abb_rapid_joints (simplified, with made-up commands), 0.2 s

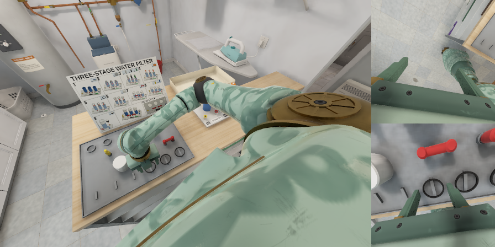R joints 70 25 -98 110 91 -96 132, 342 -62 33, 0 2 -100, -24 -97 -2, 61. L joints -17 87 46 115 160 -149 87, 318 466 334, 0 0 -100, 0 -100 0, 110. Torso joints 405. Base. Head -43 52. Camera 99 -51 575, 44 -42 -79, -69 -73 0
T_ROB_R: MoveAbsJ [69.6,25.1,-98.3,110.4,91.5,-95.7,131.8], v10, fine, tool0;
T_ROB_R: g_MoveTo 61.4;
T_ROB_L: MoveAbsJ [-17.0,87.5,45.8,115.3,159.9,-149.1,86.8], v10, fine, tool0;
T_ROB_L: g_MoveTo 110.0;
Set_torso [405.1];
Set_base [0.0,0.0,0.0];
Set_head [-43.3,52.4];

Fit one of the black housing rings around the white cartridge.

T_ROB_R: MoveAbsJ [68.5,25.0,-98.5,109.3,89.9,-94.7,130.8], v50, fine, tool0;
T_ROB_L: MoveAbsJ [-17.0,87.5,45.8,115.4,159.9,-149.1,86.9], v10, fine, tool0;
